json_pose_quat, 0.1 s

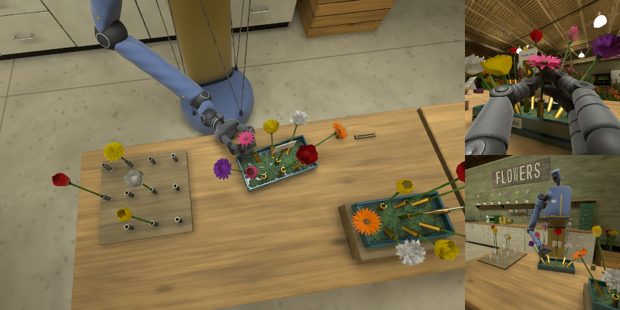R 727 -53 885, 82 35 45, 43 -90 -7, 0, tips 0 -11 177, 15 11 178, -15 11 178. Base. Camera 1036 -212 1711, -33 10 -94, 32 95 -1
{"arm": {"position": [0.727, -0.053, 0.885], "rotation": [0.203, -0.517, -0.087, -0.827], "gripper": 0.000, "thumb": [0.000, -0.011, 0.177], "index": [0.015, 0.011, 0.178], "middle": [-0.015, 0.011, 0.178]}, "base": [0.000, 0.000, 0.000]}

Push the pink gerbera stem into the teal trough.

{"arm": {"position": [0.726, -0.052, 0.884], "rotation": [0.203, -0.519, -0.087, -0.826], "gripper": 0.003, "thumb": [0.000, -0.013, 0.177], "index": [0.015, 0.013, 0.178], "middle": [-0.015, 0.013, 0.178]}}
